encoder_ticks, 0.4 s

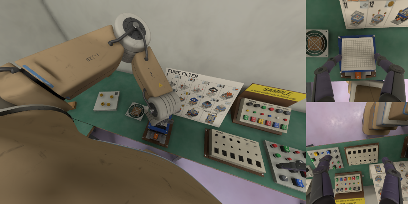R joints 146 60 -129 136 -80 25 69, 271 -365 312, 0 0 -100, 0 100 0, 126, tips 0 -74 146, 0 74 147. L joints 96 -6 -125 119 -71 -28 -46, 320 116 117, 36 5 -93, 17 -99 1, 80, tips 0 51 146, 0 -46 147. Torso joints 592. Base. Head 28 55. Camera 80 32 650, 50 27 -82, 47 -88 0
3708,2727,580,3591,1143,2337,2834,126,0,-74,146,0,74,147,3141,1984,630,3403,1242,1732,1530,80,0,51,146,0,-46,147,592,0,0,2048,2368,2673

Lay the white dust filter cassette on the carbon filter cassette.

3708,2726,580,3590,1143,2337,2834,126,0,-74,146,0,74,147,3121,1969,616,3396,1238,1713,1544,65,0,36,145,0,-24,144,592,0,0,2048,2367,2673
